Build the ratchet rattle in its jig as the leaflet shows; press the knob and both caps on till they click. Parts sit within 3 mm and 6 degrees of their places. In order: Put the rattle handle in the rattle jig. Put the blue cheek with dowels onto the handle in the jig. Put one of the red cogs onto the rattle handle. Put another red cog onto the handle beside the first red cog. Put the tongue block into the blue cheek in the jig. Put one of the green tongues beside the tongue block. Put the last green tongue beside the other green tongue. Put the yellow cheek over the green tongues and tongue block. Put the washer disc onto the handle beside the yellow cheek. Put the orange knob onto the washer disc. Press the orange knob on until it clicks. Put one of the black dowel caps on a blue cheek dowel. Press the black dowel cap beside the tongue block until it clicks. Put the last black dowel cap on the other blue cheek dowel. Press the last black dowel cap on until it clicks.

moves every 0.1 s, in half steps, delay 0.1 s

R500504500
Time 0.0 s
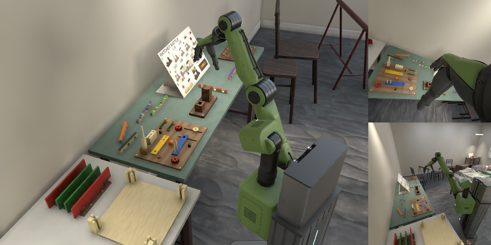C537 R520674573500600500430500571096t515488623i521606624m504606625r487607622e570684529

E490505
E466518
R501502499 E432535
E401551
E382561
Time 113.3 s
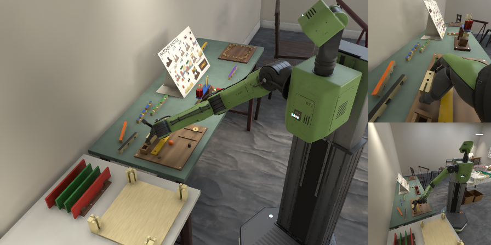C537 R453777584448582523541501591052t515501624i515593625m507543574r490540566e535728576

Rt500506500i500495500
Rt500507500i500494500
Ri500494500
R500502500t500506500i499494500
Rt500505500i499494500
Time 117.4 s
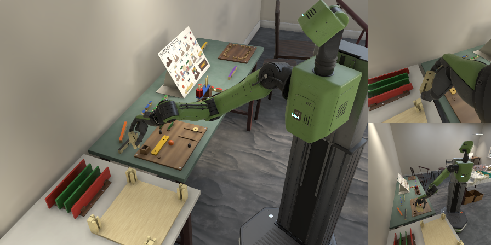C537 R444730526450583474454500589040t515510625i515585625m507545563r489543555e525726563

hold
hold
B500500498
B500500491
B500500481
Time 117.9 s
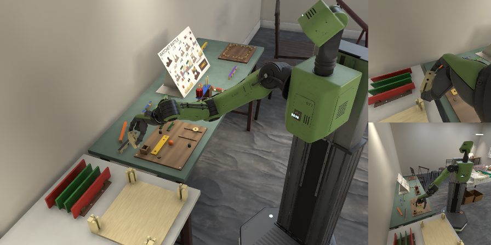C537 R444729525450582473453500588040t515510625i515585625m507545563r489543555e525726563

B500500470
R500502502 B500500460
B500500450
B500500442
B500500436
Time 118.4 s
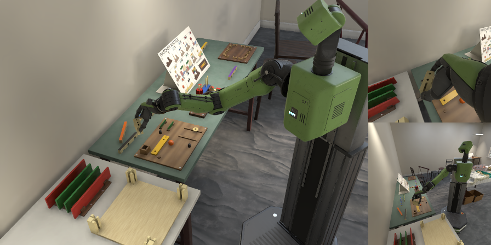C537 R447729550447582481466500594040t515510625i515585625m507545563r489543555e531726575

R500502502 B500500430
B500500426
B500500422
Rt502511499 B500500420
B500500419
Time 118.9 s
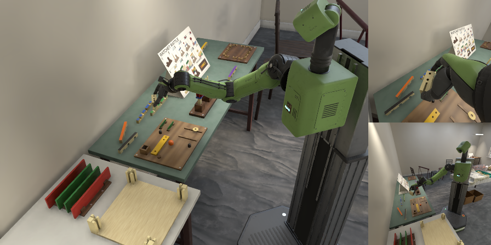C537 R463729597444582496492499600040t515510625i515585625m507545563r489543555e550726597

B500500419
B500500422
B500500425
B500500430
B500500436
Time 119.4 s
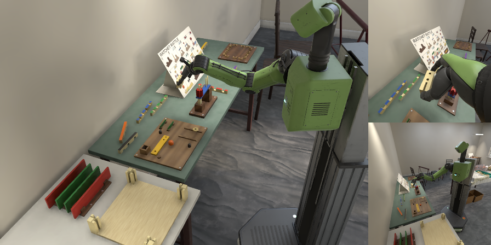C537 R494729640445582512521499598040t516510624i515585626m507545563r489543555e577726615

B500500443
B500500451
R500500497 B500500460
Rt500510499 B500500470
R498502499 B500500480
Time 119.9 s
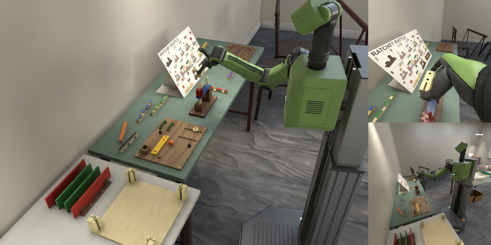C537 R518729661448582522538500592040t516510624i515585626m507545563r489543555e599726622

R498502499 B500500490
R497502498
hold
hold
hold
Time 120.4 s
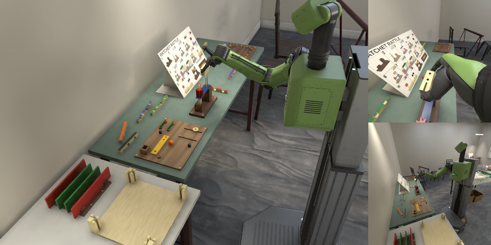C537 R523729665449582524541500591041t515509624i515585626m507545563r489543555e603727623

R506510502502502501500
R511518505
R509524504
R503528502
R500526500
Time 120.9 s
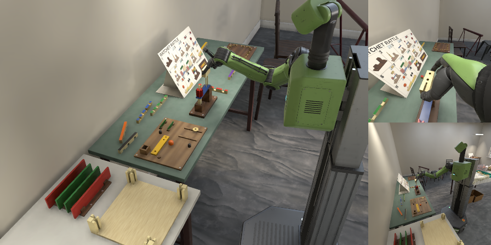C537 R525733665448582525542499591041t515509624i515585626m507545563r489543555e605727623

R498518499499500502500
hold
R499504497
hold
Rt500511500
R500502500
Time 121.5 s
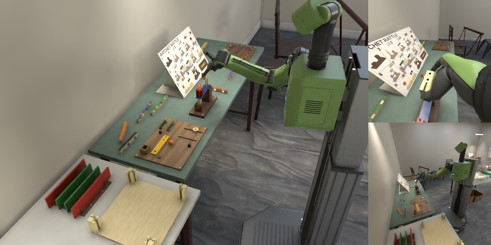C537 R525736665448582524542500591041t515509624i515585626m507545563r489543555e607728622

hold
R502502501
R503500499
hold
hold
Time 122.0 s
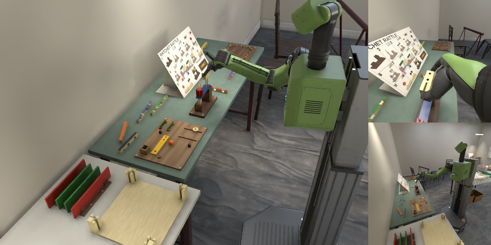C537 R525736665448582524542500591041t515509624i515585626m507545563r489543555e607728622

hold
R500510500
R498516499
R498516499498498499500
R500510500
R500508500
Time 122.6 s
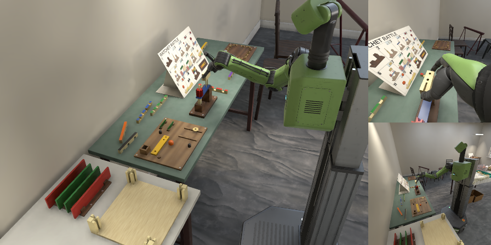C537 R525738665448582524542500591041t515509624i515585626m507545563r489543555e608729622

R500506500
hold
hold
hold
R498506499
